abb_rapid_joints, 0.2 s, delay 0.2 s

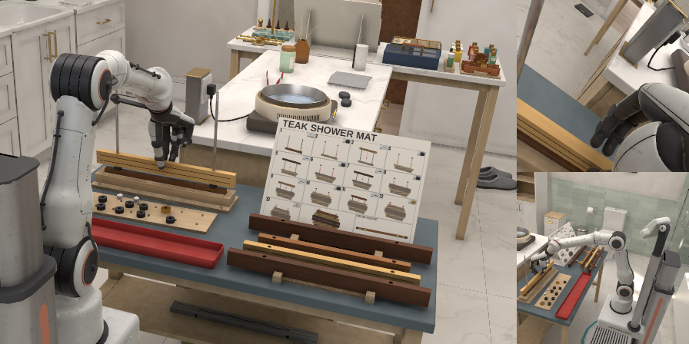R joints -5 13 99 -16 37 -1, 699 63 111, -1 -2 -100, 100 1 -1, 26, tips 21 43 176, 34 90 178, 9 90 178, -14 59 82, -31 58 74. Torso joints 285. Base. Camera -881 -625 856, 88 23 -41, 28 -96 7
MoveAbsJ [-5.0,12.5,99.4,-15.9,37.2,-1.5], vmax, fine, tool0;
g_MoveTo 26.2;
Set_thumb [21.4,42.6,176.1];
Set_index [33.7,90.2,177.9];
Set_middle [9.3,90.1,177.7];
Set_ring [-14.1,59.2,82.1];
Set_little [-30.7,57.8,74.2];
Set_torso [284.5];
Set_base [0.0,0.0,0.0];

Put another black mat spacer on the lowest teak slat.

MoveAbsJ [-5.0,12.3,98.9,-16.0,38.1,-1.8], vmax, fine, tool0;
g_MoveTo 32.0;
Set_thumb [21.5,39.2,176.1];
Set_index [33.6,92.6,177.8];
Set_middle [9.3,92.8,177.7];
Set_ring [-14.1,57.3,91.0];
Set_little [-30.2,56.2,80.2];
Set_base [-0.2,0.1,0.0];
